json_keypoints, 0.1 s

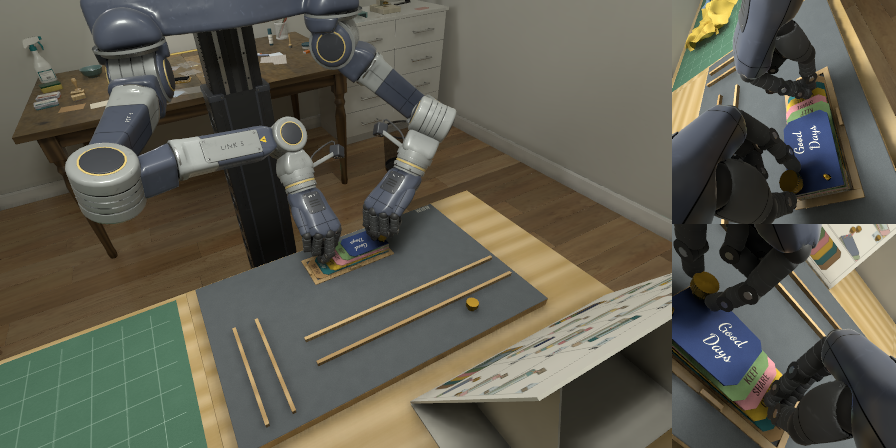R 411 3 45, 0 -10 -99, 99 14 -1, 0, tips 15 41 124, 23 48 125, 6 49 125, -10 43 58, -22 40 53. L 433 123 66, 0 -1 -100, -27 96 -1, 4, tips 7 -33 125, 23 -59 126, 7 -45 69, -10 -41 62, -22 -41 56. Base. Camera 955 -198 571, -73 31 -61, 44 90 -6
{"right": {"points": [410.1, 15.2, 164.6, 400.6, 1.6, 45.3, 420.4, 4.3, 45.1], "thumb": [15.0, 40.6, 124.1], "index": [23.4, 48.0, 124.9], "middle": [6.3, 49.2, 124.6], "ring": [-10.2, 42.6, 57.8], "little": [-21.9, 40.5, 52.9]}, "left": {"points": [433.2, 123.5, 186.1, 430.0, 134.3, 66.1, 436.6, 111.1, 66.2], "thumb": [7.0, -32.7, 124.7], "index": [23.5, -58.8, 126.2], "middle": [6.8, -44.8, 69.5], "ring": [-9.8, -41.2, 62.1], "little": [-21.6, -41.3, 55.9]}, "base": [0.0, 0.0, 0.000]}

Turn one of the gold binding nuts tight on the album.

{"right": {"points": [409.4, 15.2, 158.3, 399.2, 0.7, 39.2, 419.0, 3.6, 38.8], "thumb": [15.9, 47.0, 122.1], "index": [22.8, 47.9, 124.1], "middle": [6.0, 47.1, 123.6], "ring": [-10.3, 42.7, 57.5], "little": [-21.6, 40.5, 53.0]}, "left": {"points": [434.2, 123.5, 185.3, 431.6, 132.2, 65.3, 437.1, 113.0, 65.4], "thumb": [6.0, -40.7, 123.5], "index": [25.4, -51.5, 124.6], "middle": [6.8, -44.8, 69.1], "ring": [-9.8, -41.2, 62.3], "little": [-20.9, -41.4, 55.1]}, "base": [0.0, 0.1, 0.000]}
